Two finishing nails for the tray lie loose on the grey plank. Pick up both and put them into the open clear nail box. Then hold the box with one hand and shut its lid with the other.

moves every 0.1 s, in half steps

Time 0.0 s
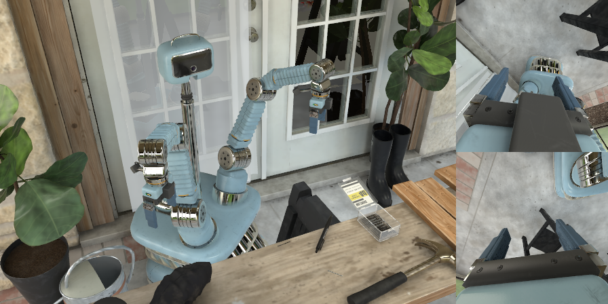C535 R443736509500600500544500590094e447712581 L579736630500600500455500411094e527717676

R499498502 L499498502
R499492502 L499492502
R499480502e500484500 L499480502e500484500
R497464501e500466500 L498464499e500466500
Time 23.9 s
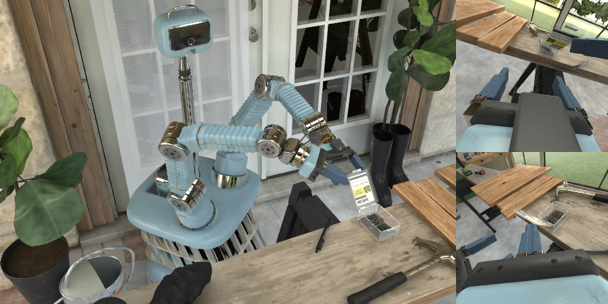C535 R577698496587540472469500405000e455694546 L585714515537524410409491460094e534700643

L503494388470514475500
L501494396475512478500
L502496420482508483500
L505496444486506488500
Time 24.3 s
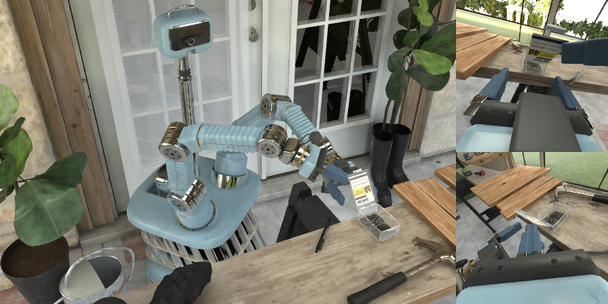C535 R577698496587540471469500405000e455694546 L586714495531505405405499469094e538712625

L502494471490504493500
hold
hold
hold
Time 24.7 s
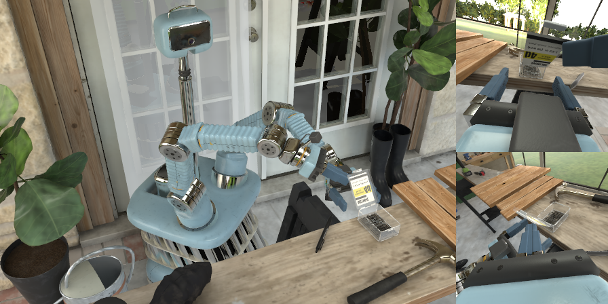C535 R577698496587540471469500405000e455694546 L586713491530500404404500470094e540716622

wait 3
R501496503 L500494504
L499492506
hold
hold
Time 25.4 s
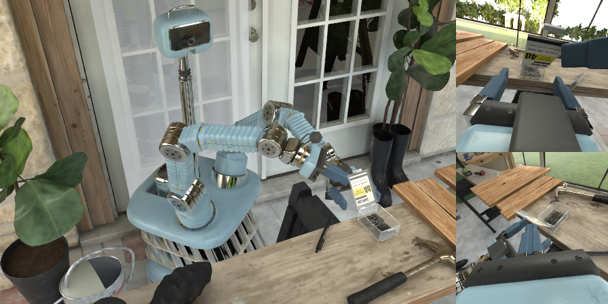C535 R577697496587540471469500405000e455694546 L586713491530500404404500470094e540716622

hold
L502498488
L506500472
L510502456
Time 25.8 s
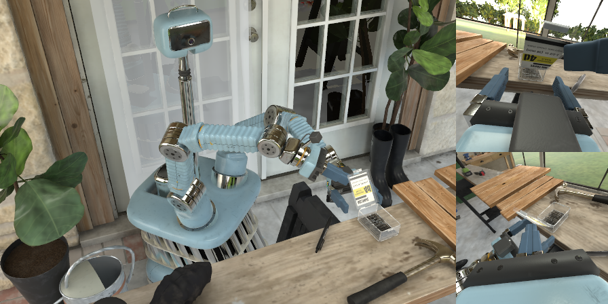C535 R577698496587540471469500405000e455694546 L587713487530500404404500470094e541720619

L514498453
L516500461
L517508477
L507506490
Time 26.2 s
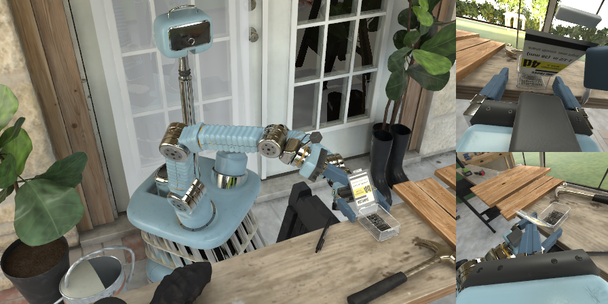C535 R577698496587540471469500405000e455694546 L590715480530500404404500470094e543736608

hold
hold
L496496503500500500460
L496496503500500500460
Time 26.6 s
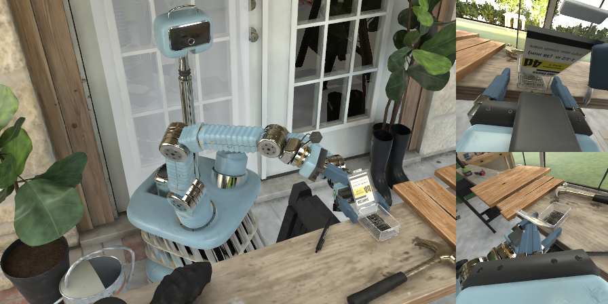C535 R577697496587540471469500405000e455694546 L590715480530500405405500470080e542738606

L498498504500500500460
R500496504 L500496504500500500460
L500496504500500500490
L498496504500500500490
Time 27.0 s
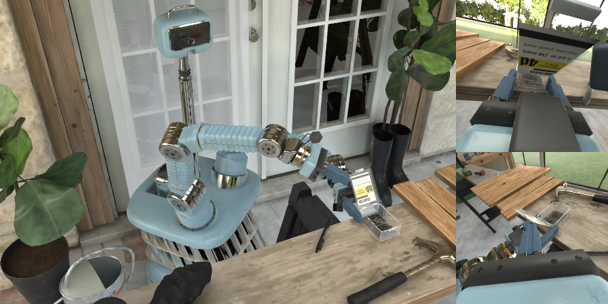C535 R577697496587540471469500405000e455694546 L590715480530500404404500470065e542738606

R499496502 L498496504500500500490
hold
hold
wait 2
L497496505
